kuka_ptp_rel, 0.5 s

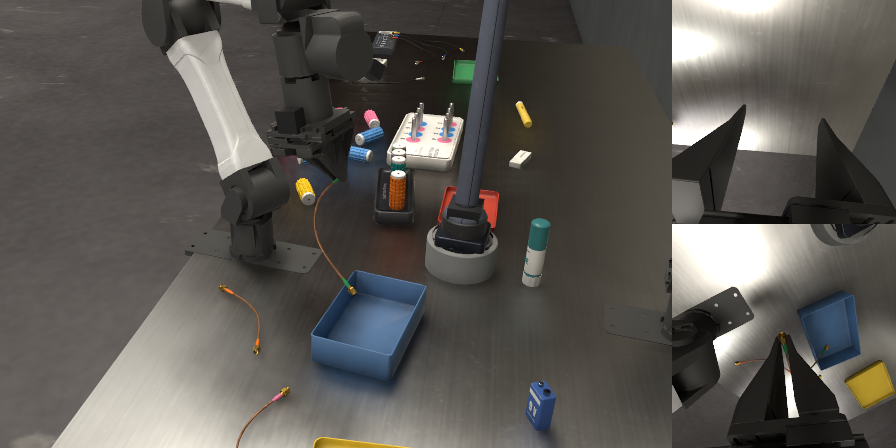R joints 62 -36 121 86 87 76, 77 -159 158, 3 16 -99, 22 96 17, 8. L joints -1 24 73 82 87 -2, 398 296 129, 2 -5 -100, 3 100 -5, 75. Camera 876 107 558, -82 -28 -49, -32 95 0

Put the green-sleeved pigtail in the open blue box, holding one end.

R: PTP_REL {A1 5.48, A2 0.01, A3 0.11, A4 -0.20, A5 0.84, A6 6.26}
R: GRIP(0.0)
